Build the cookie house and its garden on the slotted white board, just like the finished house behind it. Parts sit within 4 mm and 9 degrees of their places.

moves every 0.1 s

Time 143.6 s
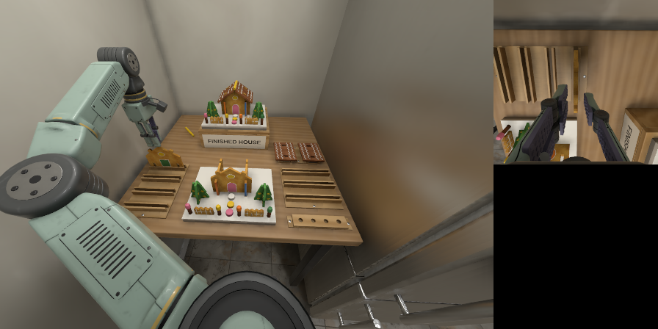C543 R418580376500600500504500600024e428547291 E500543

R500502500
R500510501
R500519500
R500524500
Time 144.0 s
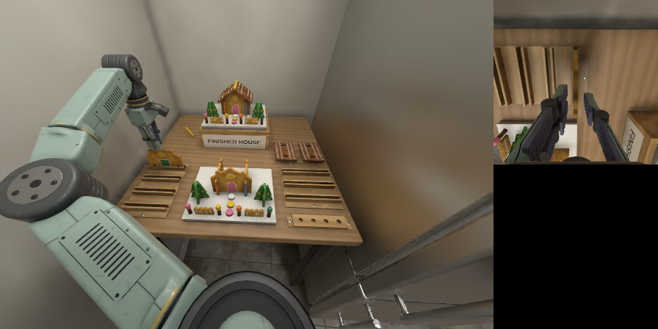C543 R418585376500600500504500600024e427549290 E500543

R500523500
R500518500
R500513500500500500484
R500507500
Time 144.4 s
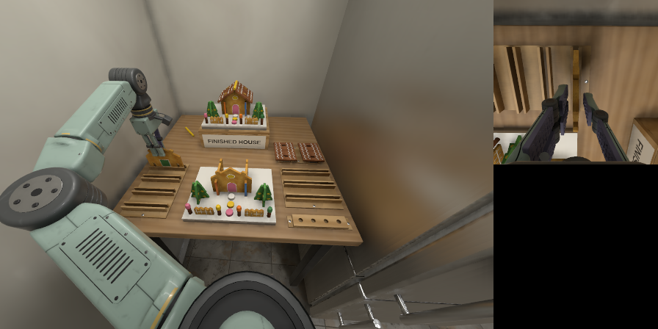C543 R418593377500600500504500600020e425552289 E500543

hold
hold
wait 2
R500498500
R500488500
